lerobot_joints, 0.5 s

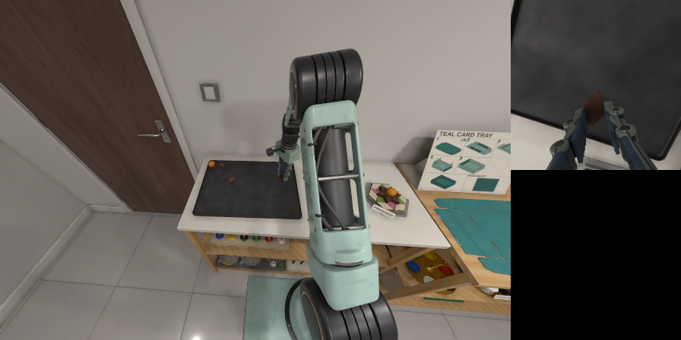R joints -14 40 -13 97 12 44 49, 550 39 101, 0 -1 -100, 80 59 0, 25. Torso joints 438. Base. Camera 0 140 714, 68 4 -73, 6 -100 0
{"j1.pos": -14.1, "j2.pos": 39.9, "j3.pos": -13.1, "j4.pos": 97.2, "j5.pos": 11.6, "j6.pos": 44.1, "j7.pos": 49.2, "grip.pos": 18, "t1.pos": 438.3, "forward.pos": 0.0, "left.pos": 0.0, "turn_left.pos": 0.0}

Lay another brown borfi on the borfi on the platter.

{"j1.pos": 0.3, "j2.pos": 46.4, "j3.pos": -10.6, "j4.pos": 84.0, "j5.pos": 9.2, "j6.pos": 50.4, "j7.pos": 29.6, "grip.pos": 17, "t1.pos": 438.4, "forward.pos": 0.0, "left.pos": 0.1, "turn_left.pos": 0.0}
